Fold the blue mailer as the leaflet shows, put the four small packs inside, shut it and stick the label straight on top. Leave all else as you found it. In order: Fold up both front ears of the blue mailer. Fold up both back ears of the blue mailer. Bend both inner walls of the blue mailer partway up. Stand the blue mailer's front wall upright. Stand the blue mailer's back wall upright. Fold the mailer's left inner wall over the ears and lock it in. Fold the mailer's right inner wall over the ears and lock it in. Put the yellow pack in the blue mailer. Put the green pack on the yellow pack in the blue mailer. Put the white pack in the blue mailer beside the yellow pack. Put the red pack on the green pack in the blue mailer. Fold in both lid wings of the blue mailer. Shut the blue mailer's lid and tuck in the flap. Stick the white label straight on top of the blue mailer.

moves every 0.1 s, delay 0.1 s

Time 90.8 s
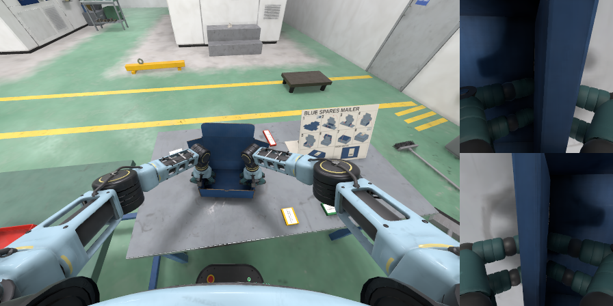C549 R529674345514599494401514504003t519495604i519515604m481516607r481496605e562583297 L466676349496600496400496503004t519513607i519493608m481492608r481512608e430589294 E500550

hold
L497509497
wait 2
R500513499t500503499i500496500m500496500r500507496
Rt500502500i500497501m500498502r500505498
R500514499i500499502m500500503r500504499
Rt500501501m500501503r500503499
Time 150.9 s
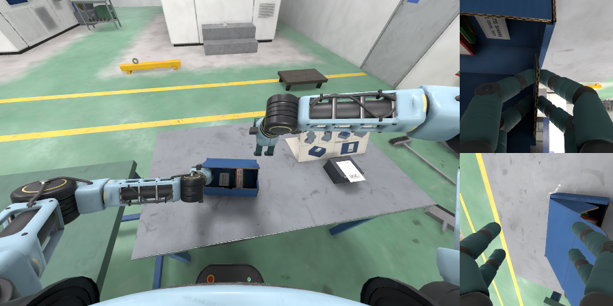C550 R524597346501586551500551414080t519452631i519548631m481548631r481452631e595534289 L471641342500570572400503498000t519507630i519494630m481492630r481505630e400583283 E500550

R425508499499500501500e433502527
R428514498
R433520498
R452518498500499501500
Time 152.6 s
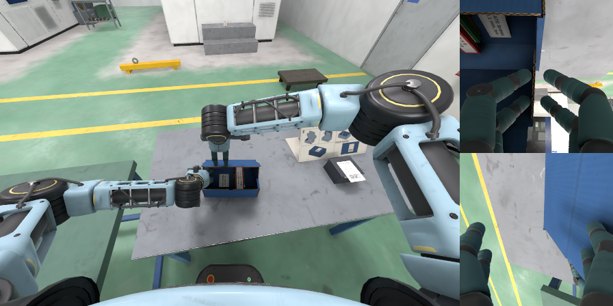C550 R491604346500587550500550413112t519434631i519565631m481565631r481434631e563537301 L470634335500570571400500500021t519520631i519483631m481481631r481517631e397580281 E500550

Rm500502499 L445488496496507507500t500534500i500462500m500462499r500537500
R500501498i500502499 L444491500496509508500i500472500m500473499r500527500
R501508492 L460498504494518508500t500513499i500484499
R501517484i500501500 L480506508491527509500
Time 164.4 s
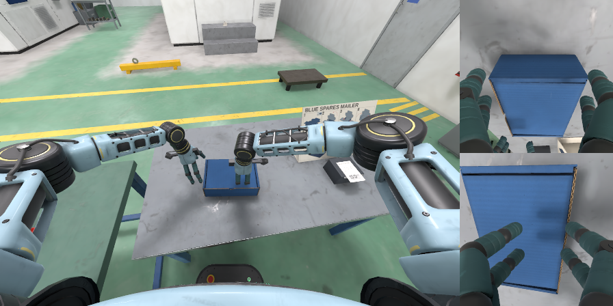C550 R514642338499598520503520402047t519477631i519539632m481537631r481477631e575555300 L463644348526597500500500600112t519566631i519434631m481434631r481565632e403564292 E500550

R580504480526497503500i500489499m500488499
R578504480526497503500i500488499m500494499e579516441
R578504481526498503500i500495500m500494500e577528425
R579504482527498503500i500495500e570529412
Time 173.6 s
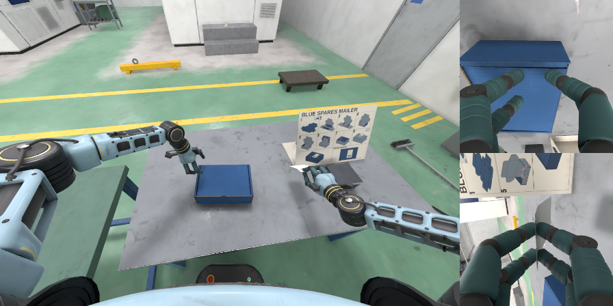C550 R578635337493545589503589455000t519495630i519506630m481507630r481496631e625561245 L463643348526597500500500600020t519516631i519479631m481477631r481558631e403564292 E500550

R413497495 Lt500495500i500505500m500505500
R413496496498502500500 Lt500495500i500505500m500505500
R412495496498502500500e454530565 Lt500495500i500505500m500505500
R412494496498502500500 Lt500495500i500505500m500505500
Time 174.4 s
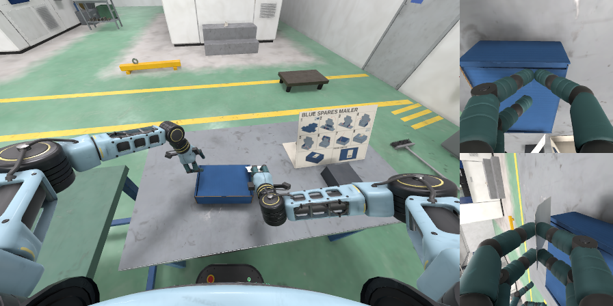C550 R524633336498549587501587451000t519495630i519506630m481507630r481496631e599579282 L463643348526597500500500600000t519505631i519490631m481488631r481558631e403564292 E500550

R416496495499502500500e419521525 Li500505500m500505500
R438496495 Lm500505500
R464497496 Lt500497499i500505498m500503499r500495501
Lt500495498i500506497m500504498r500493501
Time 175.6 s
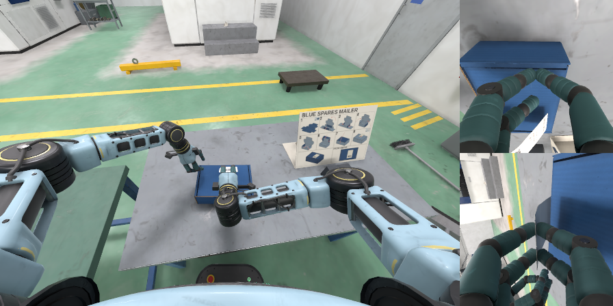C550 R498632335500550587500587450000t519495630i519506630m481507630r481496631e572587292 L463643348526597500500500600000t519506632i519493632m481496631r481548631e403564292 E500550

R502499499 Lr500495500
L501499499r500495500
Lr500495500
Lr500495500
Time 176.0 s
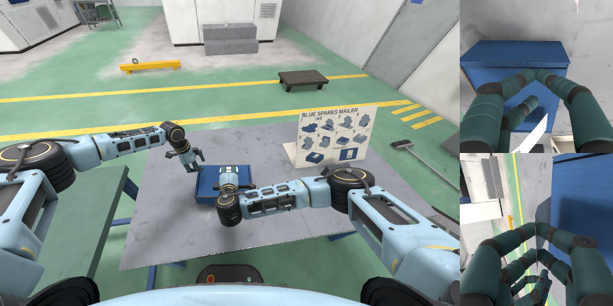C550 R498632335500550587500587450000t519495630i519506630m481507630r481496631e572587291 L463643348526597500500500600000t519506632i519493632m481496631r481543631e403564292 E500550

Lr500495500
Lr500492500
Lr500497502
Lr500497502
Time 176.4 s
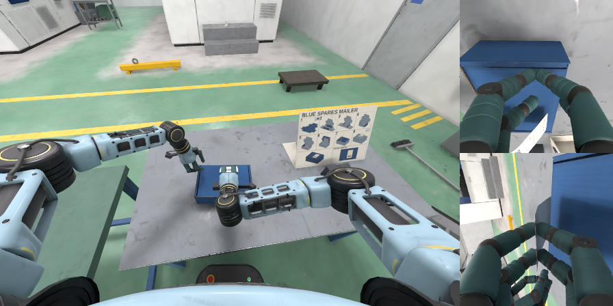C550 R498632335500550587500587450000t519495630i519506630m481507630r481496631e572587291 L463643348526597500500500600000t519506632i519493632m481496631r481536631e403564292 E500550

Lr500497501
Lr500495501
Lr500494500
Lr500495500
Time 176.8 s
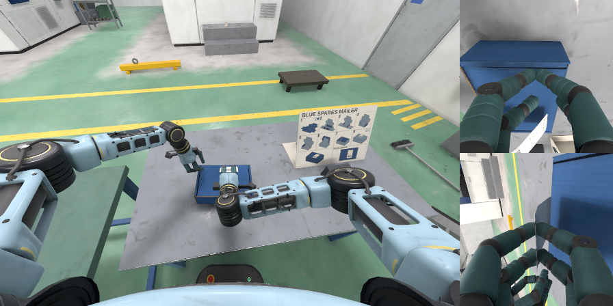C550 R498632335500550587500587450000t519495630i519506630m481507630r481496631e572587291 L463643348526597500500500600000t519506632i519493632m481496631r481533633e403564292 E500550

Lr500494500
Lr500495500
Lr500495500
Lr500495500
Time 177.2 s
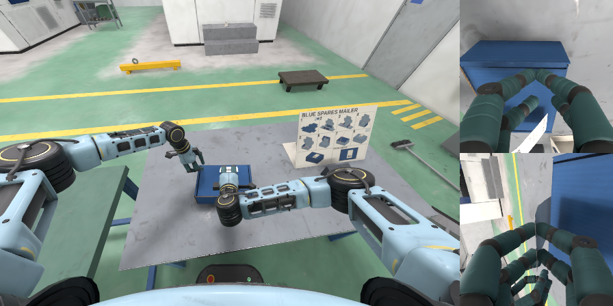C550 R498632335500550587500587450000t519495630i519506630m481507630r481496631e572587291 L463643348526597500500500600000t519506632i519493632m481496631r481527633e403564292 E500550

Lr500495500
Lr500495500
Lr500495500
Lr500495500
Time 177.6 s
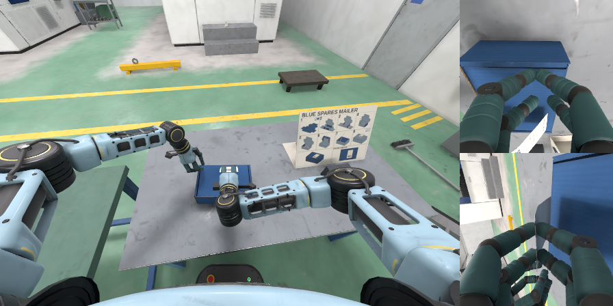C550 R498632335500550587500587450000t519495630i519506630m481507630r481496631e572587291 L463643348526597500500500600000t519506632i519493632m481496631r481521633e403564292 E500550

R500503499t500518489i500473481m500473483r500530478 L510498501500500506500r500490498
R499509499t500527481i500461466m500461468r500541462 L527496506500500517500r500490498
R499514497t500528480i500460464m500460466r500542460 L543495509500500523500r500491498
R501517494 L554496508501500522500r500493499
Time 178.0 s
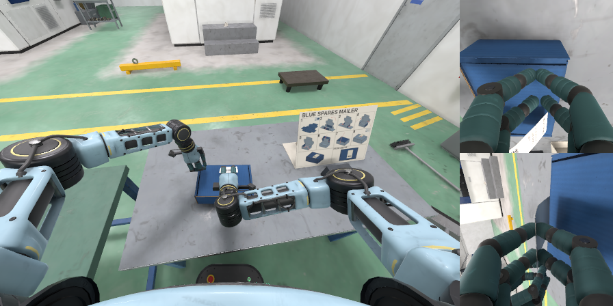C550 R498633335500550587500587450000t519495630i519505630m481506630r481497631e573587292 L468643349517599499500501600000t519506632i519493632m481496631r481512632e408563295 E500550

R502517491r500541460 L559498505501500515500r500494500
R501516488 L559501501r500494500
R500516487 L557507498t500497498i500506497m500503498r500497498e558508507
R499517487 L552516497501500501500i500505498m500503499r500498498
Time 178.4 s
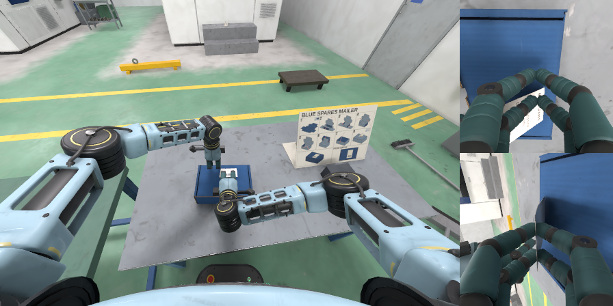C550 R497639333500550587500587450000t519496630i519505630m481506630r481497631e570590290 L485643351501600499500501600000t519506632i519493632m481494632r481508632e428563302 E500550

R499517489 L542518497
R500518491 L527513498t500495498i500507497m500506498r500496498
R500516493 Li500508497r500495498
hold
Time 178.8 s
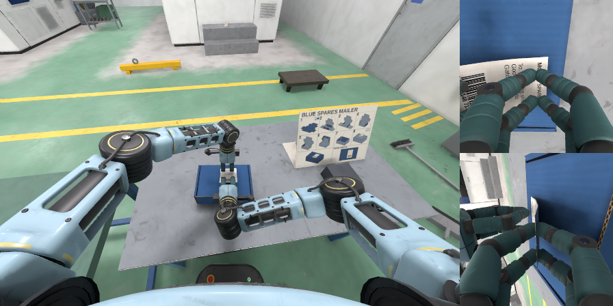C550 R497644330500550587500587450000t519496630i519505630m481506630r481497631e569593288 L497648350500600500500500600000t519505632i519493632m481496631r481509631e443567302 E500550

Lt500496498i500507497
Lt500497498
Li500506497
Li500507497
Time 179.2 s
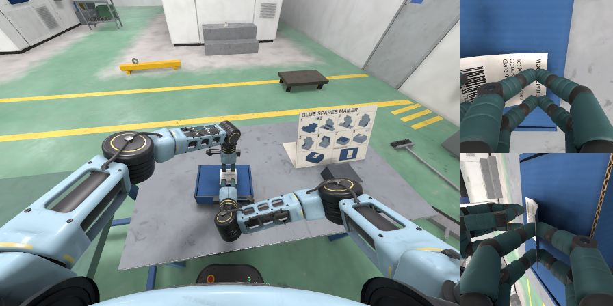C550 R497646329500550587500587450000t519496630i519505630m481506630r481497631e569594288 L498648350500600500500500600000t519506631i519493632m481496631r481509631e444567302 E500550

Li500506497
L499502498
L499508499
L499512499
L500513499
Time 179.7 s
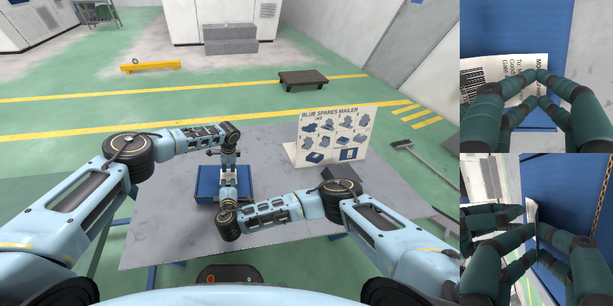C550 R497646329500550587500587450000t519496630i519505630m481506630r481497631e569594288 L498649350500600500500500600000t519506631i519494632m481496631r481509631e444568302 E500550

L500510498t500497498i500505497
hold
Lt500492496i500513493m500512493r500488494
L499505499t500480488i500530480m500529480r500471481
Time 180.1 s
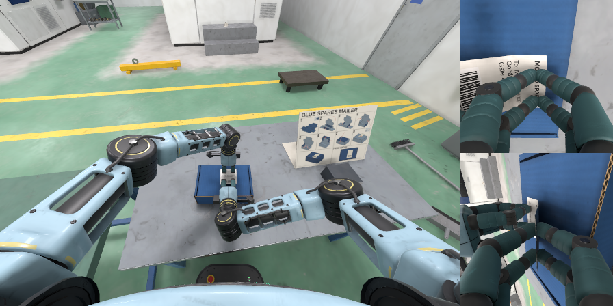C550 R497646329499550587500587450000t519496630i519505630m481506630r481496631e569594288 L498651351500600500500500600000t519506631i519494631m481496631r481508631e445569302 E500550

L499505499t500470479i500542463m500540463r500459465
Lt500470478i500542461m500541461r500458463
Li500542461
Rt500515492i500477485m500477486r500525483 Lr500459464
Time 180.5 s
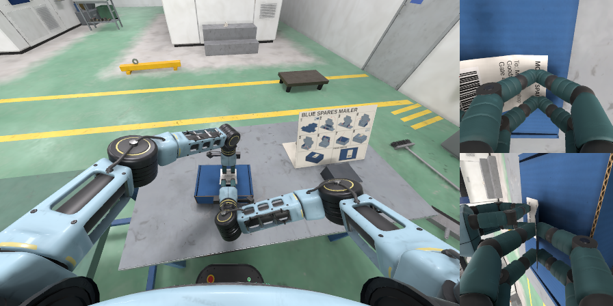C550 R497646329499550587500587450000t519496630i519505630m481506630r481496631e569594288 L498652351500600500500500600000t519504629i519495630m481498630r481507630e445569302 E500550

Rt500501500i500501500m500500499r500501500
Rt500498500i500502500m500502500r500498500 Lt500470479i500543461
Rt500496500i500504500m500504500r500496500
Rt500489500i500510500m500510500r500487499
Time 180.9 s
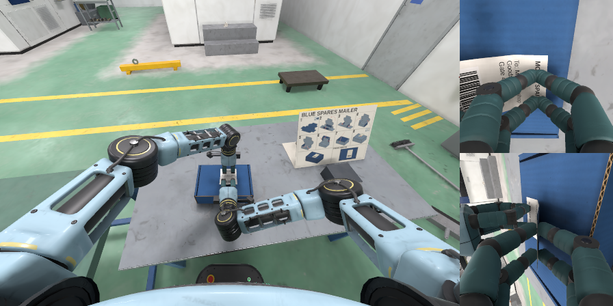C550 R497646329499550587500587450000t519494630i519508630m481509630r481494631e569594288 L498652351500600500500500600000t519504629i519495630m481498630r481507630e446570302 E500550

Rt500488500i500513500m500513500r500484499 Lt500475483i500538469m500535470r500464472
Rt500491501i500514500m500508501r500489500 Lt500481488i500531478m500528478r500471480
Ri500511500r500495500 Lt500486492i500523486m500520486r500480487
Rt500498501i500507500 Lt500493496i500514493m500511493r500489494
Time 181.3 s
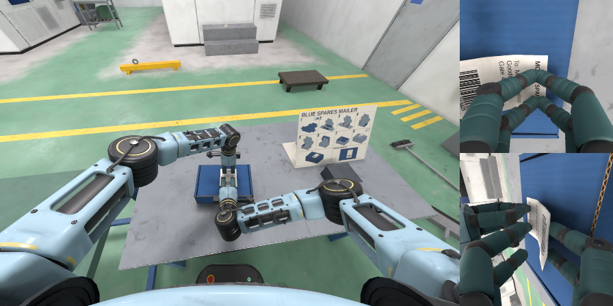C550 R497646329500550587500587450022t519482630i519521631m481519631r481481631e569594288 L498652351500600500500500600000t519504630i519495630m481497630r481507630e446570302 E500550

Lt500499500i500503499m500501499r500499499
Ri500501500 Lt500488494i500519489m500518489r500483490
Lt500476484i500534473m500533473r500467475
Ri500499501 Lt500470478i500541461m500540462r500460464
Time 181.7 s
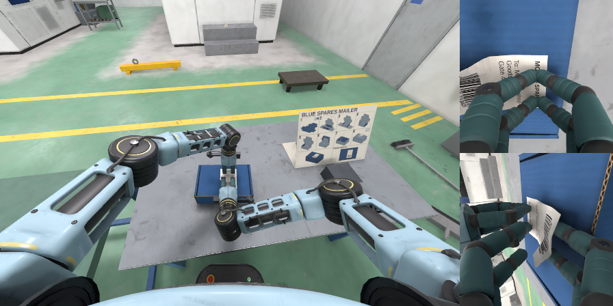C550 R497646329499550587500587450028t519481631i519525631m481520631r481481631e569594288 L498652351500600500500500600000t519505630i519495630m481497630r481507629e446569302 E500550

Ri500498501 Li500541462r500460465
R500500498i500497501 Lm500539463
R500500495i500496500
R500500491 Lt500470479i500541462
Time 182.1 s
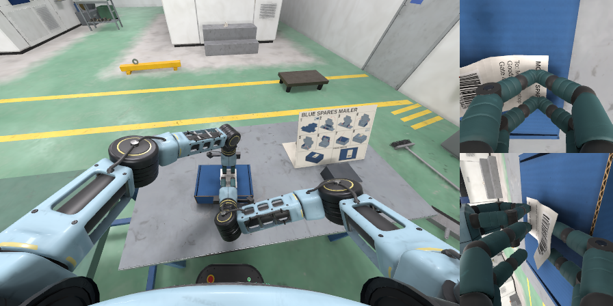C550 R497646329500550587500587450025t519481631i519523631m481519631r481481631e569594288 L498652351500600500500500600000t519504629i519496630m481497629r481506629e446570302 E500550

R500500488i500497500 Lm500540463
R500499484499501500500i500497499 Li500542462
R501498481 Lr500460465
R500498479i500497498
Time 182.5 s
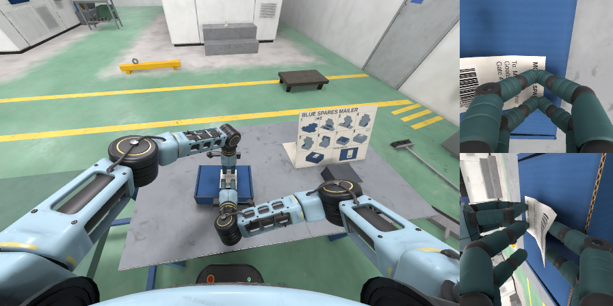C550 R497646326500550587500587450023t519481631i519521632m481519631r481481631e569594287 L498652350500600500500500600000t519504629i519495630m481497629r481506629e446569301 E500550

R500498480 Lt500470479
R503495479 L499502499
R509491478 L499498499
R515487478 L500493494
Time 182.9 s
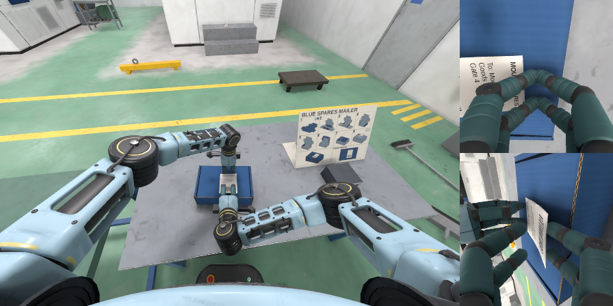C550 R498645320500550586500586450021t519481631i519518631m481519631r481481631e569596286 L498652351500600500500500600000t519504629i519495630m481497629r481506629e446570301 E500550

R519485479i500501500 L500488483
R522485480 L500488473i500543461
R525486483i500502500 L499496466e479491503
R528488487e524489499 L499504470
